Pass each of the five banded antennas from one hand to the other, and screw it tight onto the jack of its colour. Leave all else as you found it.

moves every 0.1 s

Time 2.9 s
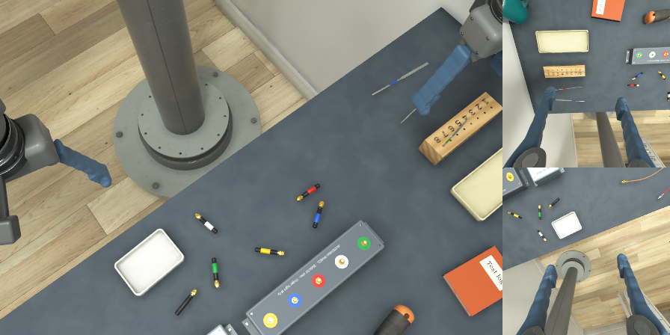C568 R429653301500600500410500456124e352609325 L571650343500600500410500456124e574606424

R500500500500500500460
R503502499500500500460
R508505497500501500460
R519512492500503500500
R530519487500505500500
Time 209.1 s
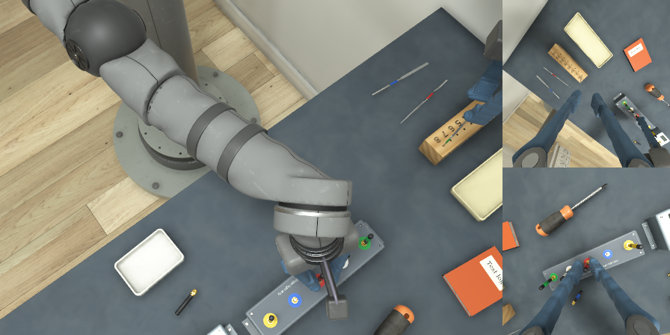C568 R523688280516597484412507453014e449624345 L577652336500600500472500404022e569608416

R500500500489428511500
R501500500488427512500
R500500500488427512500
R500500500488427511500
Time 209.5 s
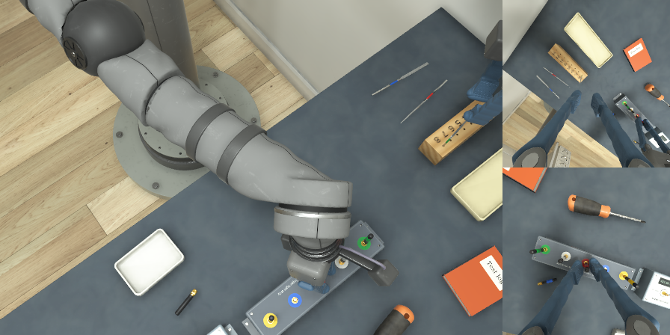C568 R523689280516598485470490405014e449623345 L577652336500600500472500404022e569608416

R500499500488427511500
R500500500488427511500
R500500500488427511500
R500500500488428511500
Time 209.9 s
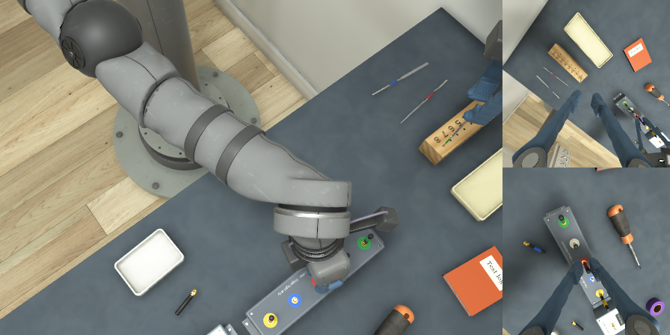C568 R523688280516598485546479414014e449623344 L577652336500600500472500404022e569608416

R500500500488428511500
R500500500488427511500
R500500500488427512500
R500500500488427512500
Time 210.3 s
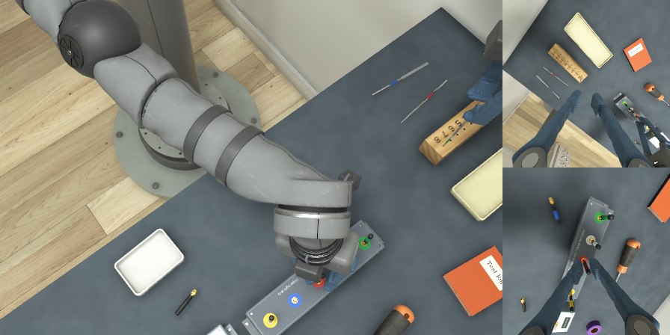C568 R523688280516598485595481474014e448623344 L577652336500600500472500404022e569608416

R500500500488427511500
R500500500488427511500
R500500500488427511500
R500500500488428511500
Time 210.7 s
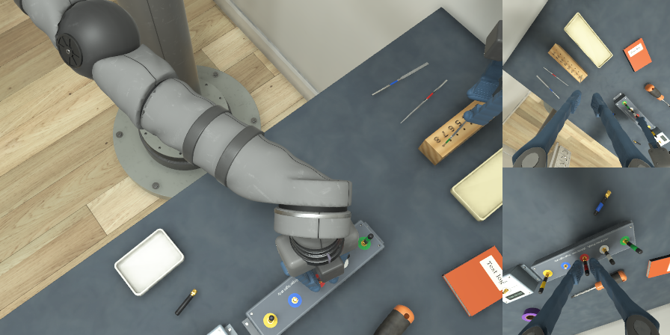C568 R523688280516598485586494550014e448622343 L577652336500600500472500404022e569608416

R500500500489434510500e496499496
R500500500491443509486
R500500499493460506500
hold
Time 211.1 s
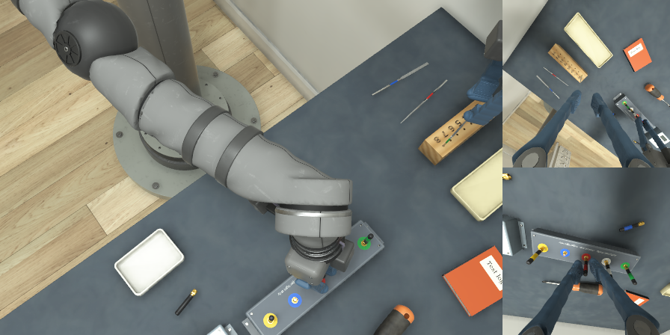C568 R523688280516598485545507589014e447622343 L577652336500600500472500404022e569608416

hold
hold
R500500501
R500500501501503500500
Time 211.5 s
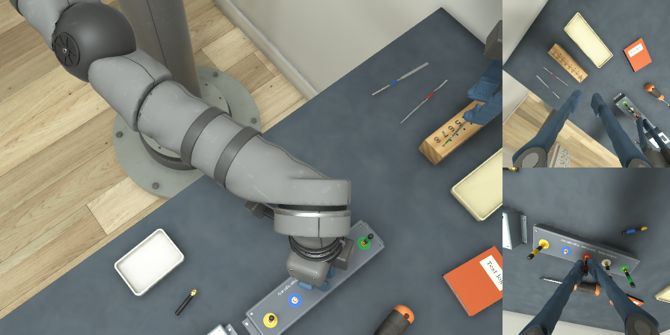C568 R523688280516597484541508591006e447622342 L577652336500600500472500404022e569608416

R500500501503516498500
R500500501506532495500
R500500500508550492500
R500500500510563490500
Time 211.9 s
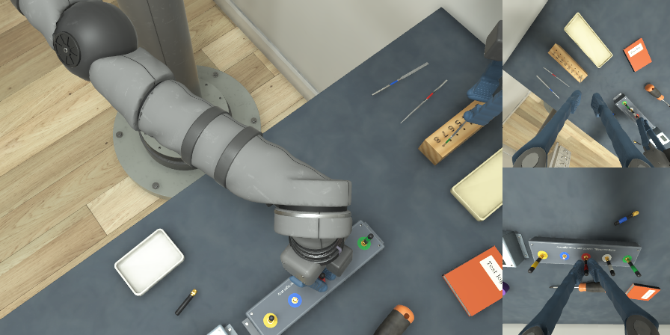C568 R523688280516597485569500573006e447622342 L577652336500600500472500404022e569608416

R500500501512571489500
R500500501512574488500
R500500501513575488500
R500500501513575488500
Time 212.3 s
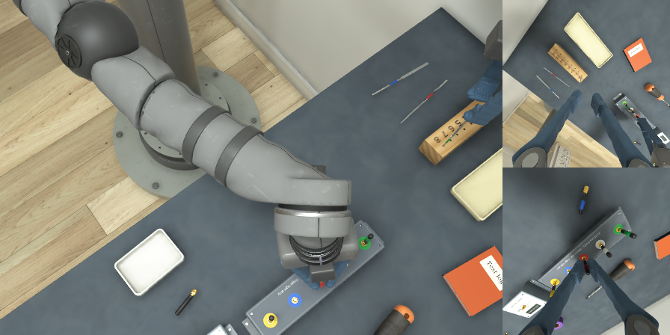C568 R523688280516597484599484502006e448623343 L577652336500600500472500404022e569608416

R500500501513575488500
R501500501512575488500
R501500501512575488500
R501500500512576488500
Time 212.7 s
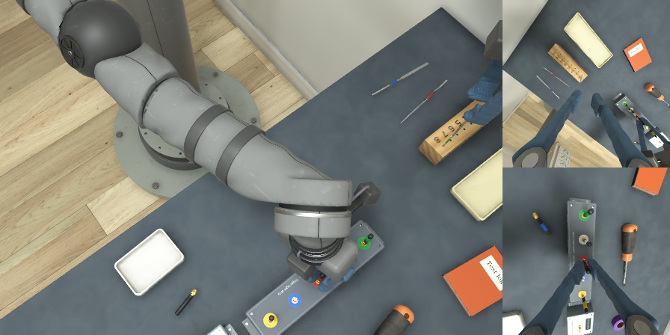C568 R523688280516598485567478429007e448623344 L577652336500600500472500404022e569608416

R501500500513576488500
R501500500513576488500
R500500500512575488500
R500500500512575488500e497506500
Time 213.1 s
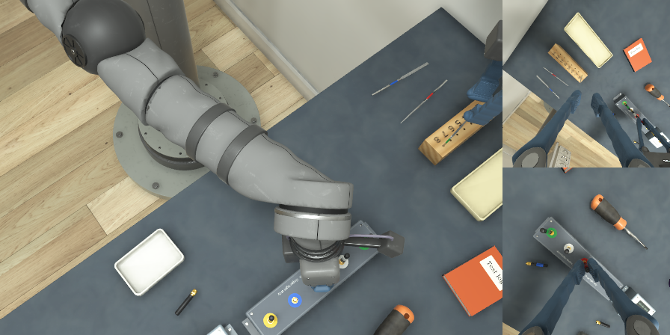C568 R523688280516598485493486401006e450622345 L577652336500600500472500404022e569608416

R500500500512575488500e497506500
R500500500512576488500e499502500
R500500500513576488500
R500500501513576488500
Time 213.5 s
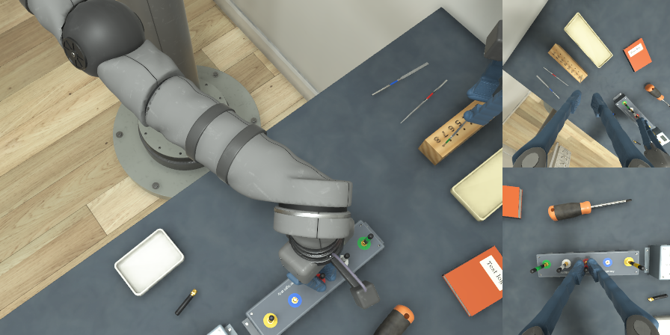C568 R523688280516598485429500429006e449624345 L577652336500600500472500404022e569608416

R500500501513576488500
R501500500512575488500
R501500500512575488500
R501500500512574488500
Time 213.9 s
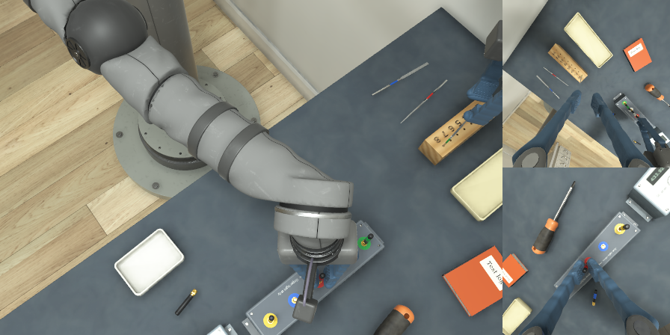C568 R523688280516598485402518513006e450623346 L577652336500600500472500404022e569608416

R500500500511569489500
R500500500510560490510
R500500500507542493507
hold
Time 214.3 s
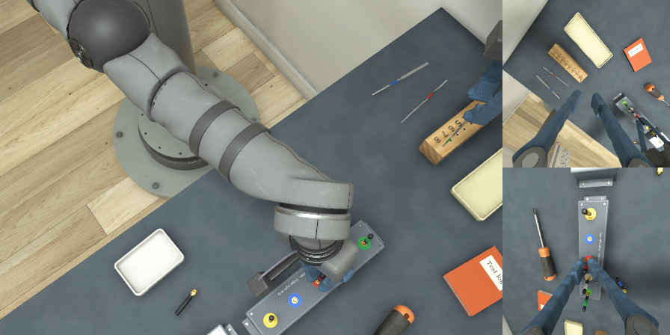C568 R523688280516598485427522565007e451623346 L577652336500600500472500404022e569608416

hold
hold
hold
hold
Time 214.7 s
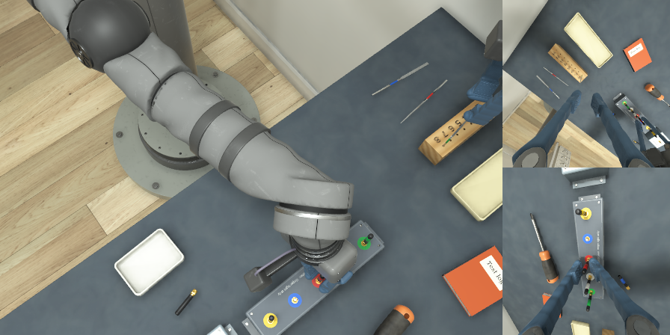C568 R523688280516598485433522571014e451623346 L577652336500600500472500404022e569608416

hold
hold
hold
R500500500497484502500
R500500500494468505500
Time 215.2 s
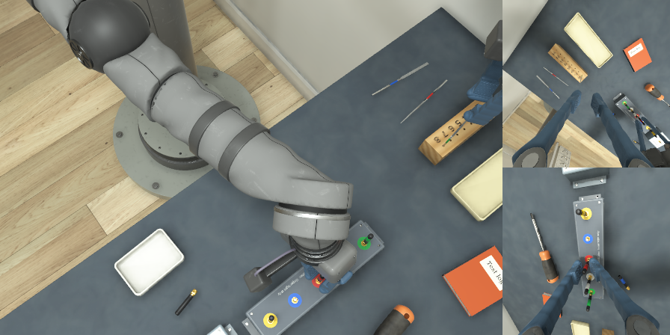C568 R523688280516598485431522569014e451624346 L577652336500600500472500404022e569608416

R500500500491449508500
R500500500490437510500
R501500500489430511500
R500500500488426512500
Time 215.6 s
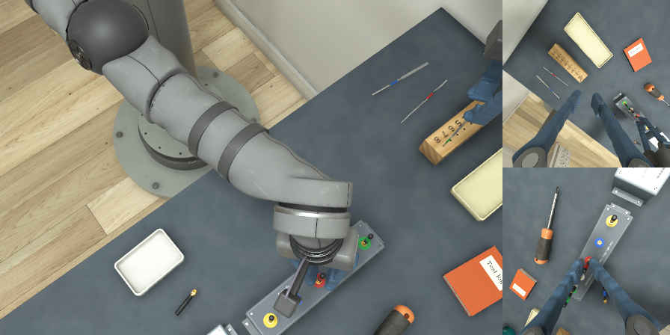C568 R523688280516598485403519516014e450624346 L577652336500600500472500404022e569608416

R500500500488425512500
R500500500488424512500
R500500500488425512500
R500500500488424512500
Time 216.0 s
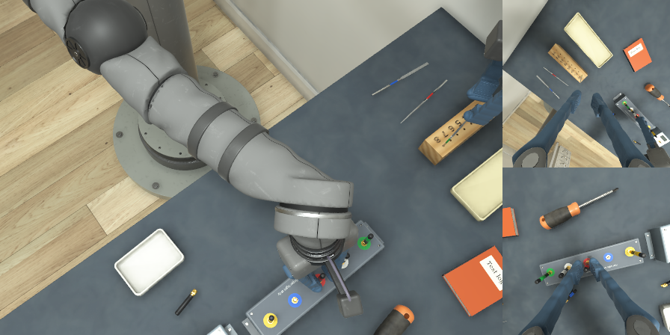C568 R523688280516598485420504440014e450623345 L577652336500600500472500404022e569608416

R500500500488425511500
R500500500488424511500
R500500500487425511500e494501495
R500500500487424512500
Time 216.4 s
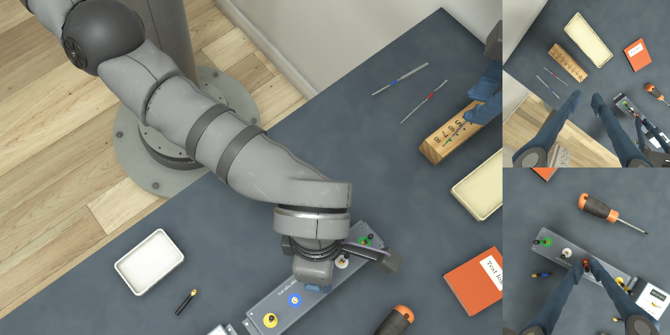C568 R523689280516598485489487402014e449623345 L577652336500600500472500404022e569608416

R500500500487425512500
R499500500488425512500
R500500500488425512500
R500500500488424512500
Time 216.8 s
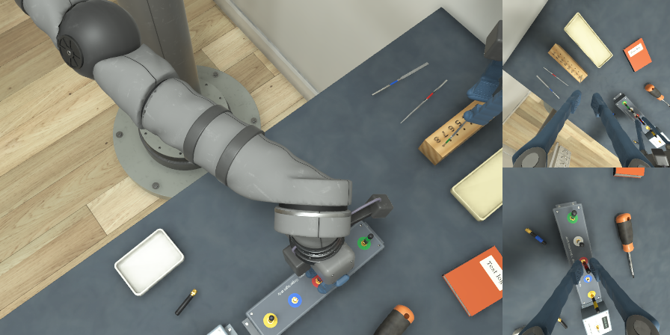C568 R523688280516598485564478426014e448623343 L577652336500600500472500404022e569608416

R500500500488424512500
R500500500488424512500
R500500500488424511500
R500500500488424511500
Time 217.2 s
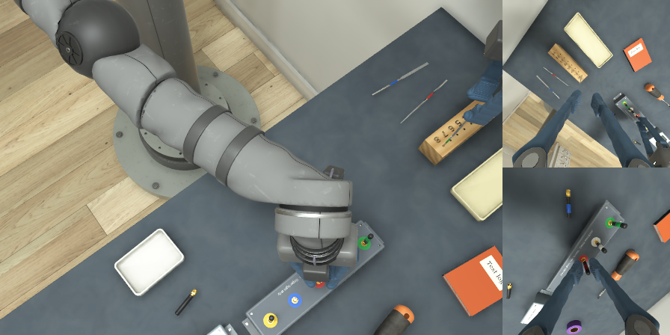C568 R523688280516598485599484499014e448622343 L577652336500600500472500404022e569608416

R500500500487425511500
R500500500487426511500
R500500500488431511500
R500501499490440510486
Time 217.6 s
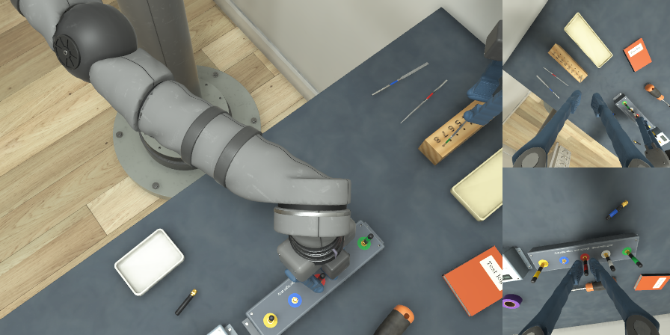C568 R523688280516597485571499571014e447623343 L577652336500600500472500404022e569608416

R500500500493459507500
R500500500497477503500
R500500500
hold
